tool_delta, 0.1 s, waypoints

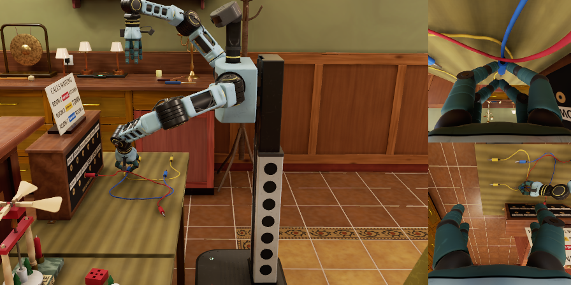R -338 271 1909, 0 100 0, 2 0 -100, 112, tips 19 -66 131, 19 66 131, -19 66 131, -19 -66 131. L -354 698 1752, -2 79 62, -100 0 -3, 8, tips 18 17 130, 19 -8 131, -19 -6 132, -19 4 132. Base. Camera 749, 0 32 95, 100 -1 0

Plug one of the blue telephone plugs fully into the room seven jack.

R502501499500500500500 L503496462490500487492t500484493i500523486m500525484r500473482 B500500500
